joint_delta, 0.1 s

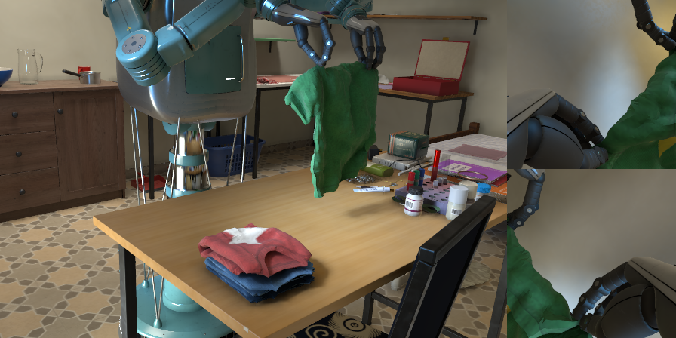R joints 58 18 -45 111 24 -84 36, 550 -40 380, 31 12 -94, 88 34 33, 0, tips 14 48 121, 26 52 124, 4 56 124. L joints 102 50 -101 117 41 -52 69, 548 143 370, 31 -10 -94, -89 31 -33, 0, tips 18 -43 122, 22 -57 125, 5 -55 123. Torso joints 377. Base. Camera 1246 -840 440, -71 64 -28, 66 75 4

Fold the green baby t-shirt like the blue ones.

R501507510444500563472500t505520489i493487493m501493497 L480459504423481540497500t501476488i498520491m500505497 T499
